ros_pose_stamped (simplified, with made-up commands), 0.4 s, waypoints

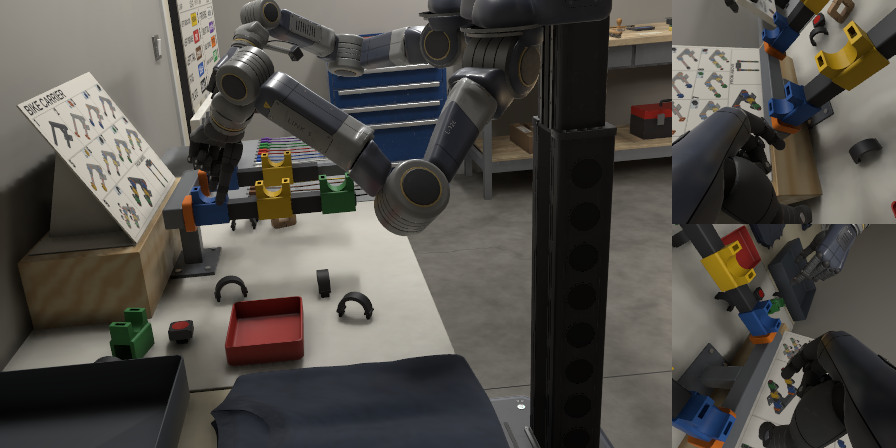R 580 -110 295, 50 -1 -87, 1 100 -1, 33, tips 15 14 124, 15 79 125, 6 44 74, -10 40 66, -22 39 60. L 570 215 229, 32 6 -95, -26 97 -3, 43, tips 15 -7 124, 15 -87 126, 6 -44 74, -10 -41 66, -21 -39 59. Base. Camera 396 1360 560, -2 -94 -34, -100 5 -8
right_pose: {position: {x: 0.5799, y: -0.1102, z: 0.2954}, orientation: {x: 0.005, y: 0.966, z: -0.004, w: 0.260}}
right_gripper: {position: 0.0325}
right_thumb: {thumb_x: 0.0154, thumb_y: 0.0140, thumb_z: 0.1242}
right_index: {index_x: 0.0150, index_y: 0.0793, index_z: 0.1252}
right_middle: {middle_x: 0.0060, middle_y: 0.0437, middle_z: 0.0739}
right_ring: {ring_x: -0.0102, ring_y: 0.0400, ring_z: 0.0658}
right_little: {little_x: -0.0216, little_y: 0.0387, little_z: 0.0599}
left_pose: {position: {x: 0.5698, y: 0.2154, z: 0.2290}, orientation: {x: -0.132, y: 0.978, z: 0.009, w: 0.162}}
left_gripper: {position: 0.0429}
left_thumb: {thumb_x: 0.0152, thumb_y: -0.0074, thumb_z: 0.1245}
left_index: {index_x: 0.0154, index_y: -0.0868, index_z: 0.1256}
left_middle: {middle_x: 0.0064, middle_y: -0.0437, middle_z: 0.0743}
left_ring: {ring_x: -0.0095, ring_y: -0.0406, ring_z: 0.0657}
left_little: {little_x: -0.0211, little_y: -0.0391, little_z: 0.0592}
base: {forward: 0.0000, left: 0.0000, turn_left: 0.000}

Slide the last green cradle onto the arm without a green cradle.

right_pose: {position: {x: 0.5801, y: -0.1104, z: 0.2952}, orientation: {x: 0.005, y: 0.966, z: -0.004, w: 0.260}}
right_thumb: {thumb_x: 0.0155, thumb_y: 0.0138, thumb_z: 0.1242}
right_index: {index_x: 0.0150, index_y: 0.0790, index_z: 0.1252}
right_middle: {middle_x: 0.0058, middle_y: 0.0434, middle_z: 0.0734}
right_ring: {ring_x: -0.0102, ring_y: 0.0399, ring_z: 0.0658}
right_little: {little_x: -0.0214, little_y: 0.0387, little_z: 0.0599}
left_pose: {position: {x: 0.6331, y: 0.2530, z: 0.1834}, orientation: {x: -0.348, y: 0.922, z: 0.058, w: 0.161}}
left_gripper: {position: 0.0435}
left_thumb: {thumb_x: 0.0152, thumb_y: -0.0071, thumb_z: 0.1245}
left_index: {index_x: 0.0154, index_y: -0.0865, index_z: 0.1256}
left_middle: {middle_x: 0.0064, middle_y: -0.0437, middle_z: 0.0744}
left_ring: {ring_x: -0.0096, ring_y: -0.0406, ring_z: 0.0653}
left_little: {little_x: -0.0209, little_y: -0.0391, little_z: 0.0591}
base: {forward: -0.0002, left: 0.0000, turn_left: 0.000}
